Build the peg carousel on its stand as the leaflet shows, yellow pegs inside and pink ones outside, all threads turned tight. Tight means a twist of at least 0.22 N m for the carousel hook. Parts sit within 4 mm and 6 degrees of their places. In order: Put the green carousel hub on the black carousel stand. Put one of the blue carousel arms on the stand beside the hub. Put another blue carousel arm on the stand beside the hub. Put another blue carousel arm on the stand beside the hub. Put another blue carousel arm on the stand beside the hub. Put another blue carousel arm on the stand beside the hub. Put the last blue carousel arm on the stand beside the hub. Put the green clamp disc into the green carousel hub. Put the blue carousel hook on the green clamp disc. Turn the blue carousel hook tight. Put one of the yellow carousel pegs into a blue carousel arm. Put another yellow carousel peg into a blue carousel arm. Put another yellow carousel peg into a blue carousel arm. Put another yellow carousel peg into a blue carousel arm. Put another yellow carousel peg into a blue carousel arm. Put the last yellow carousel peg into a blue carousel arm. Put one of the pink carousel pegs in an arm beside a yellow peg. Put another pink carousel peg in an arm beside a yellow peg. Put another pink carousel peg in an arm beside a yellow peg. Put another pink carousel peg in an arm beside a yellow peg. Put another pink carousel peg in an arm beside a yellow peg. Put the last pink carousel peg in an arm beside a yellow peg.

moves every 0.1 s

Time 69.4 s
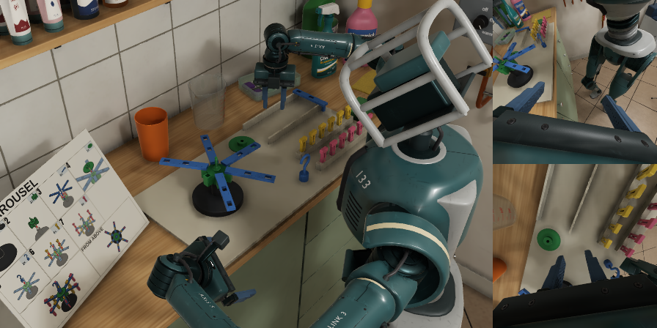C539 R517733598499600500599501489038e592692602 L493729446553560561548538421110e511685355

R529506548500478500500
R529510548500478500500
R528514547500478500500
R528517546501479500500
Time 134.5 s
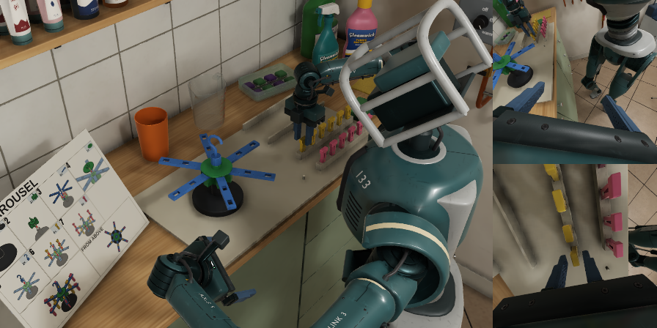C539 R539757589500600500574500433029e613693598 L493729446553560561548538421110e511686355

R500500500500500500471
hold
hold
hold
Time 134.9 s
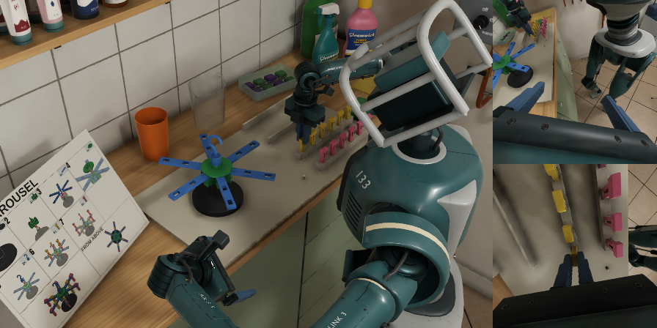C539 R539757589500600500574500433011e613693598 L493729446553560561548538421110e511686355

hold
hold
hold
hold
R500488500e502503499
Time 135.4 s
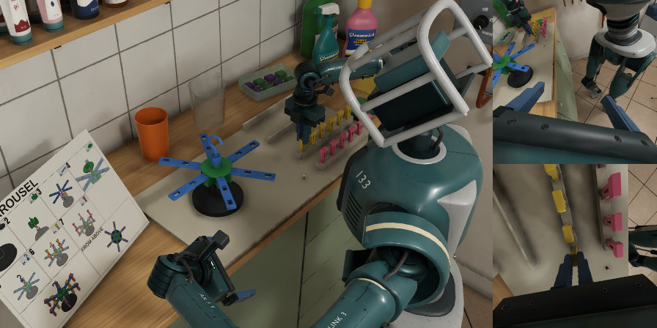C539 R539756589500600500574499433011e613693598 L493729446553560561548538421110e511686355

R498475499e501503500
R491465494
R482460488500500500500
R473459482
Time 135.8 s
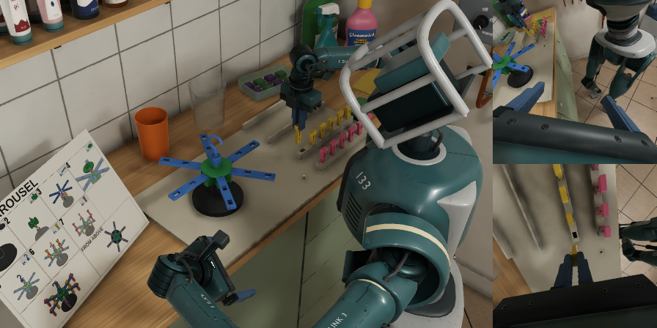C539 R533740585500600500574500433011e609693599 L493729446553560561548538421110e511686355

R467459477e456492509
R462464474500501500500e450487506
R458472472e446485502
R455481469
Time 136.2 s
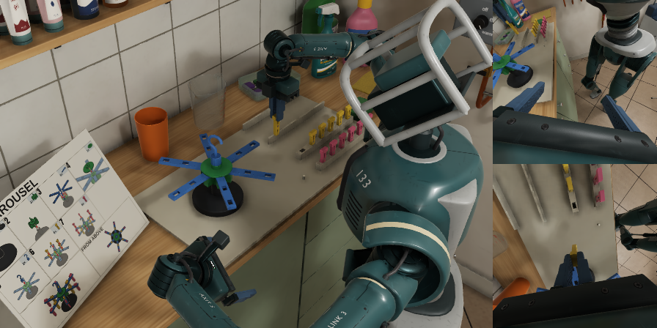C539 R516725573500600500573500432011e587688602 L493729446553560561548538421110e511685355

R454489468
R453496468
R455501470
R467508478
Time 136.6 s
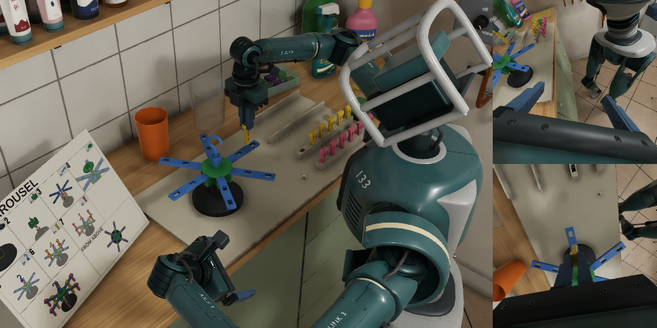C539 R496724559501600500573500432011e563684597 L493729446553560561548538421110e511686355

R481513487
R492509495
R498503499
hold
hold
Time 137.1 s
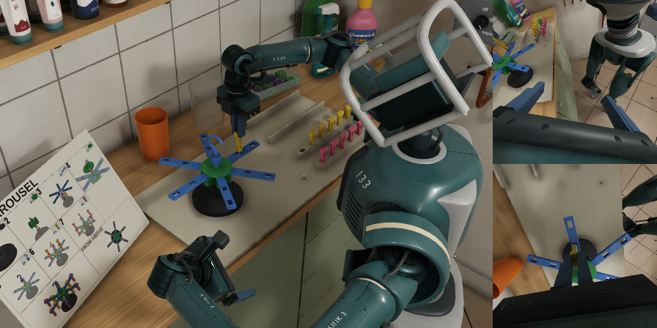C539 R493727557500600500573500432011e557685595 L493729446553560561548538421110e511686355

R500501499500500501500
R499502497500500502500
R499504498
R500507500
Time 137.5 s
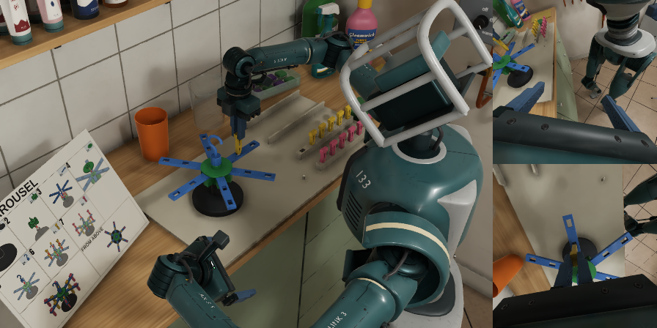C539 R493728556498600500573501432011e557685595 L493729446553560561548538421110e511686355

R500509501
R500510500
R500506500
hold
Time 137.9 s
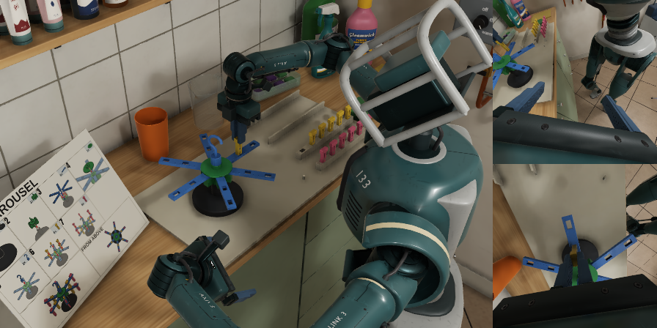C539 R493732556498600500573501432011e558687596 L493729446553560561548538421110e511686355

hold
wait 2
R499507500
R499514500
R499517500e502502501
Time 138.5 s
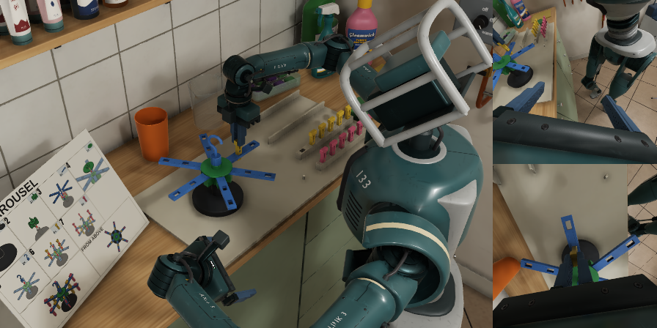C539 R493734557498600500573501432011e558688596 L493729446553560561548538421110e511686355

R500516499
R500514499
R500512500
R499509500
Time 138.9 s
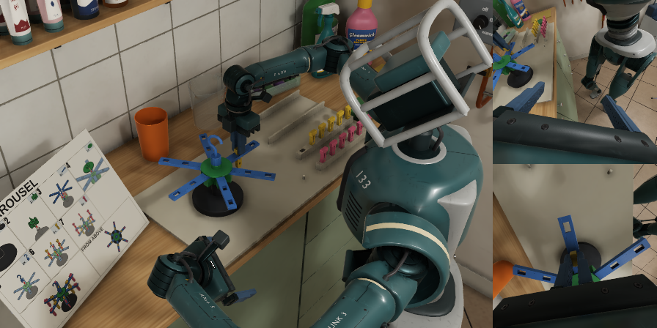C539 R493741556498600500573501432011e558689596 L493729446553560561548538421110e511686355

R499506500
hold
hold
R500501499500500500518
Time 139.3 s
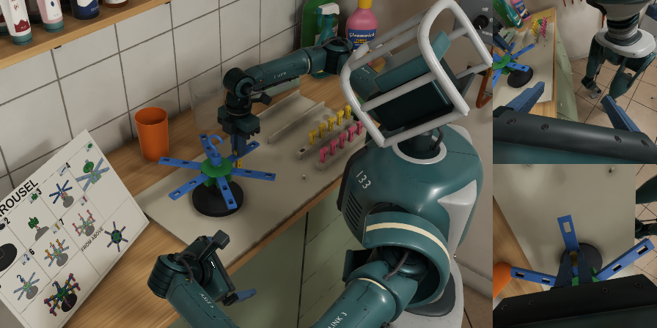C539 R492742557498600500573501432011e558690596 L493729446553560561548538421110e511686355

hold
hold
R500500500
hold
hold
